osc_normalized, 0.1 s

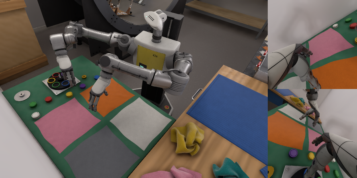R 582 -318 909, 8 6 -100, 56 82 9, 104, tips 9 -10 133, 26 112 135, 6 113 135, -11 44 71. L 624 -72 905, 0 0 -100, -100 0 0, 104, tips 9 10 133, 25 -112 135, 7 -113 135, -11 -113 131. Base. Camera 1041 351 1593, -62 -32 -71, -50 86 6

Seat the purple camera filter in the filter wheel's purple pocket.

[-0.053, 0.042, 0.012, -0.027, 0.025, 0.138, -1.00, 0.000, 0.000, 0.000, 0.000, 0.000, 0.000, 0.000, 0.000, 0.000, 0.000, 0.000, 0.000, 0.000, 0.000, 0.000, 0.000, 0.000, 0.000, -1.00, 0.000, 0.000, 0.000, 0.000, 0.000, 0.000, 0.000, 0.000, 0.000, 0.000, 0.000, 0.000, 0.000, 0.000, 0.000]
